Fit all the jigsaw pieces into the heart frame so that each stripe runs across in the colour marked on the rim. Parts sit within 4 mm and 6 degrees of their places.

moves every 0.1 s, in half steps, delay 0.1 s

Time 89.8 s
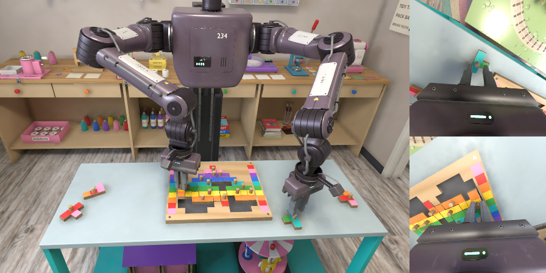C531 R485647417500600500404500527010e425545447 L571649396499600500412499452024e597546459

R499518502 L502522504
R500514500 L501522503500498500475
R501510503 L499518502
R500510504 L499510502
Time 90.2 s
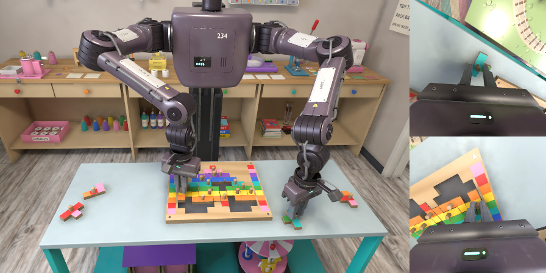C531 R485650417500600500404500527010e426547447 L572654396499600500412500452024e596548458

R498510506 L499502502
R500510504
R499506502
R499504502
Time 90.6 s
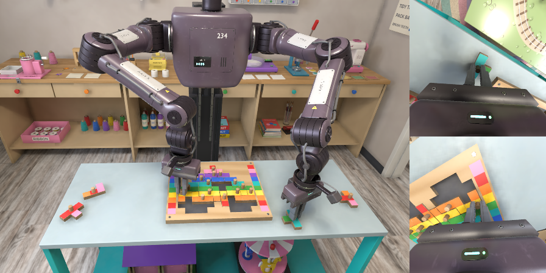C531 R485653417500600500404500527010e426549447 L571655396499600500412499452010e596549458

hold
hold
R499500502500500500510 L498486503
R499500502500500500507 L496470507500498500500
L485452512500488500500
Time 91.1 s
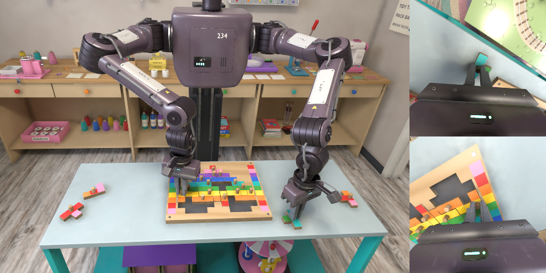C531 R485653417500600500404500527010e426549447 L571654396499600500412500452010e596549458

L473442521501478498500
L460454527501470498500
L451474533500462500500
R501492503 L447490535500458500500
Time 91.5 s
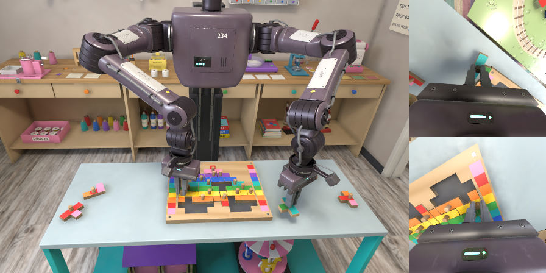C531 R485653417500600500404500527010e426549447 L566643400500600500421500439010e599544460

R501482503500500500508 L449496536500458500500
R499466502 L449498536500460500500
R494460501 L449500536500460500500
R477470499500498500500 L449500536502458501500e486510491
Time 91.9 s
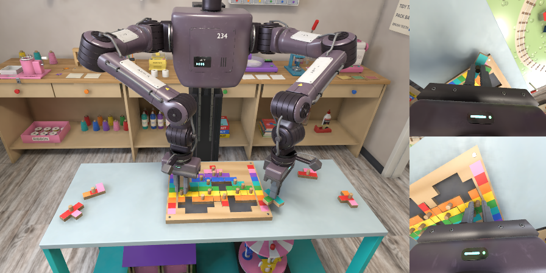C531 R485649417500600500404500527017e425547447 L555642407500600500444500417010e599546460

R453482492500496500500 L447498535502458501500e485506490
R420492485500494500500 L448498534500458500500e479494489
R393498478500492500500 L447498535500458500500e479492489
R378500475500490500500 L447498535500460500500e479506489
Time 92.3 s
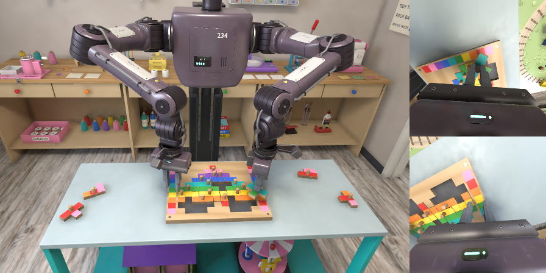C531 R475645415500600500403500525024e418544450 L544642414500600500472500404010e597546459

R376498476500490500500 L449498536500460500500e472504487
R377498474500490500500 L450500535500458500500e466496486
R377498474500490500500 L450498535500458500500e468498487
R377498474500488500500 L450498535500458500500e468502487
